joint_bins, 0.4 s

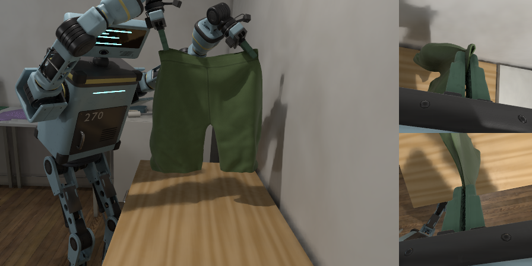R joints 152 4 -71 60 -73 109 26, 467 11 1378, 25 18 -95, 64 -77 2, 3. L joints 137 10 -59 38 46 -94 -121, 716 228 1368, 69 19 -70, 53 -79 31, 4. Torso joints 437. Base. Camera 1249 -847 1370, -56 79 -26, 81 59 6

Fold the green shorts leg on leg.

128 128 128 128 128 128 128 12 128 128 128 129 128 128 128 12 128 126 131 128
